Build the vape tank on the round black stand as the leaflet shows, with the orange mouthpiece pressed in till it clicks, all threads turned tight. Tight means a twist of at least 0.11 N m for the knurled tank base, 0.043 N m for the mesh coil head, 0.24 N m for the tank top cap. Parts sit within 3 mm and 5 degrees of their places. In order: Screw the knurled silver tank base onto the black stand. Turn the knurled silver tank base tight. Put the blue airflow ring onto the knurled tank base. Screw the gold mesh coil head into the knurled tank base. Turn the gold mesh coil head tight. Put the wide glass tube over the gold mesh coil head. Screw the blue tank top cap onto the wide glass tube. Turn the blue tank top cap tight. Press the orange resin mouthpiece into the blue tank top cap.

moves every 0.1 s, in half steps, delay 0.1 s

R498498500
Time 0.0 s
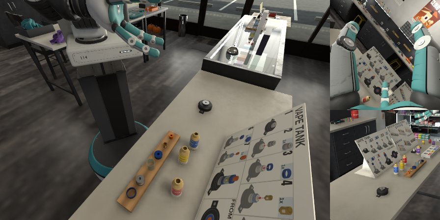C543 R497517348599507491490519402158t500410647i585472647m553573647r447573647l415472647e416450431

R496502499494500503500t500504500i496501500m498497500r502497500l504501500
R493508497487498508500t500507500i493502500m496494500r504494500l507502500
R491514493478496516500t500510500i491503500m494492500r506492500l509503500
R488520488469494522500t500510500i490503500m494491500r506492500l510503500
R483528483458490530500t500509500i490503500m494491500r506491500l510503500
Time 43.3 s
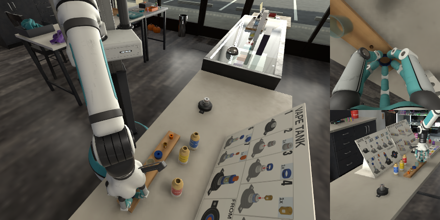C543 R476627293500600500436500423028t500478647i520493647m513518647r487518647l479493647e445500367

Rt500507497i492503496m494492496r505493496l507502496
R498494500i493502497m495493496r505494496
R498484502
R499468504500498500500m495492496r506494496
R501450506
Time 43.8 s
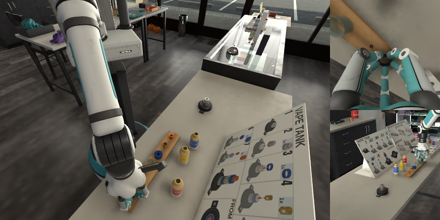C543 R476626293500600500436500423026t500480646i520494646m513517646r487517646l480493646e445500367

R511436518496490499500
R526432542491478497500
R539440562487466496500
R550458577485458495500i492503496m493492495r505493496l507503497
R555476584483452493500t500507497i491503496r506492496
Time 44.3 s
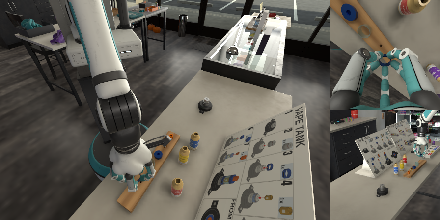C543 R482611301502600494449496414026t500480646i520493646m513517647r487518646l480493646e445485377

R558488585483450493500t500508496i490504495m492491494r507491495l509503496
R558494587481450493500t500509496i489504495m492490494l510503495
R558498587481450493500
R558498587483450495500
R558498587486452498500r508490494
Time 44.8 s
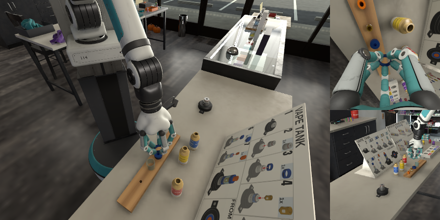C543 R498608324514597480492480402026t500480646i519494646m512517646r487518646l480494646e449472393

R558498585488452500500
R558498585492452503500
R560498585495452505500
R560498585495450505500
R558500585497450509500
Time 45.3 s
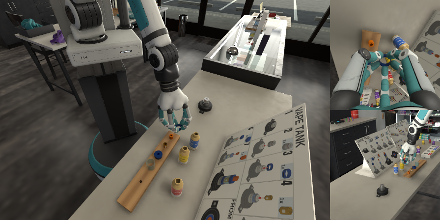C543 R515608347523595478537471412026t500480646i519494646m512517646r487518646l480494646e454468404

R560498585500452512500
R562498585503452516500
R560498585505450517500
R560496585507450519500
R562498585507450519500
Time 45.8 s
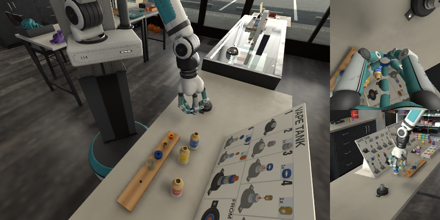C543 R532608371518598488576478438026t500480646i519494646m512517646r487518646l480494646e463470412

R562500585505452519500
R559504583505452517500
R554510576507458515500
R546516565506470511500
R535522551503482508500
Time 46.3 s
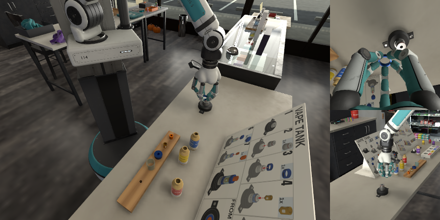C543 R548610393503600498597496477026t500480646i519494646m512517646r487518646l480494646e475478419

R523528537501490504500
R510528521
R501520508
R498510502
hold
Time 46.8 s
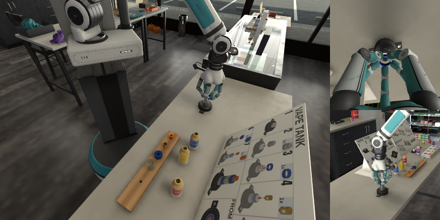C543 R554617402499600500599501486026t500480646i519494646m512517646r487518646l480494646e482484422

Rt500508496i489503494m493490494r508491494l509504495
hold
hold
R496500501
R496502501500498500500
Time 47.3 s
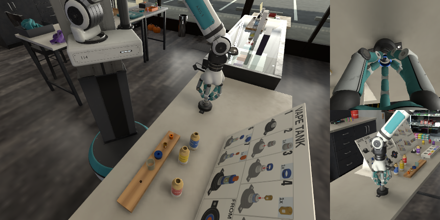C543 R554617402500600500599500486026t500480646i519494646m513517646r487518646l480494646e482485422

R496504503500496500500
R496504503500492498500
R496502501500486498500
R498502500500484500500
R498502500500484500500
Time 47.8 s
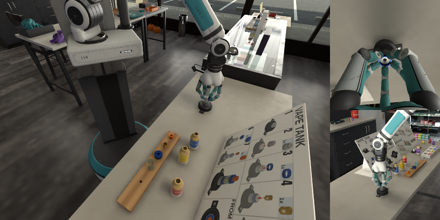C543 R554619402500600500600500492026t500480646i519494646m513517646r487518646l480494646e483485422

R498502500500486500500i490505494
R496500501500492500500
hold
hold
hold
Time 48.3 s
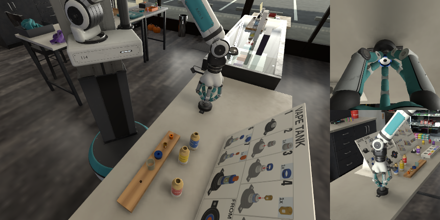C543 R554619402500600500600500502026t500480646i519494646m513517646r487518646l480494646e483486421

R498502502500494500500
R498506502500488500500
R498508500500488500500
R498508500500490500500
R498504500500494498500
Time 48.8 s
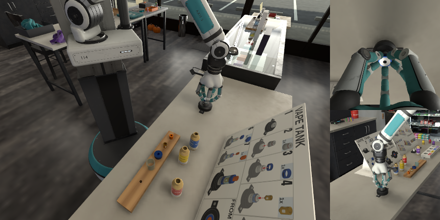C543 R554621402499600500600501509026t500480646i519494646m513517646r487518646l480494646e484487421

R498500500500496498500
hold
R496498501500498500500
hold
Ri490504495m492491494l510502495
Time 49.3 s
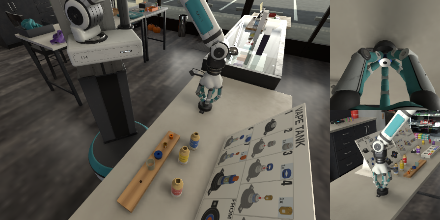C543 R554622402500600500599500513026t500480646i519494646m513517646r487518646l480494646e484487421

Rt500506497i492503496m494493496r506493496l507502497
R498498502t500502499i497501499m498497499r502497499l502501499
R498498502500502500500t500499500i501500500m501500500r500501500l499500500
hold
R496500501500502500500t500499500m501501500r500501500l499500500
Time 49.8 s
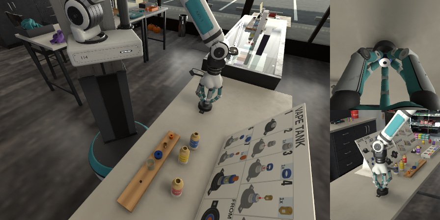C543 R554622402500600500599500512028t500479647i520494646m513518647r486519647l479493646e484487421

R496500501500502500500i501500500r499501500
R498498500500502500500t500497500i503499500m502503500r498502500l497499500
Rt500493500i508497500m504506500r495506500l494498500
Rt500493500l493498500
Ri505498500m502504500r498503500l495498500
